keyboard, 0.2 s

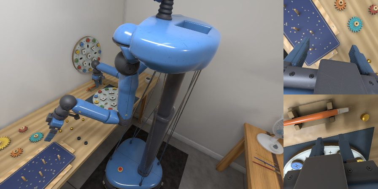R -291 823 1144, 6 99 10, 47 -12 87, 36. L -393 693 487, -50 85 -16, -31 0 95, 94. Base. Camera 880, 9 61 79, 99 -15 0

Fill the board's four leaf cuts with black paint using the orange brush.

R> a12 w1 q18 l3 x1
